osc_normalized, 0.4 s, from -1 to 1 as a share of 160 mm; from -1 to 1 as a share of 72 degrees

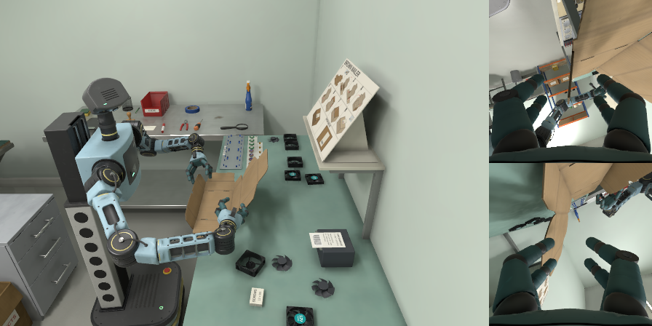R 527 -239 939, 17 98 -14, -90 21 39, 44, tips 18 -30 130, 19 30 131, -19 30 131, -19 -30 131. L 380 132 853, 7 -88 -47, 93 -11 34, 75, tips 19 46 131, 19 -45 131, -19 -46 131, -19 46 131. Base. Camera 509 -1251 1698, 6 87 -49, 100 -8 -3

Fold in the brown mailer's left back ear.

[-0.313, 0.276, -0.052, -0.426, -0.001, 0.207, 0.21, 0.000, 0.000, 0.000, 0.000, 0.000, 0.000, 0.000, 0.000, 0.000, 0.000, 0.000, 0.000, 0.060, 0.246, -0.006, 0.041, 0.030, 0.011, -0.35, 0.000, 0.000, 0.000, 0.000, 0.000, 0.000, 0.000, 0.000, 0.000, 0.000, 0.000, 0.000, 0.000, 0.000, 0.000]
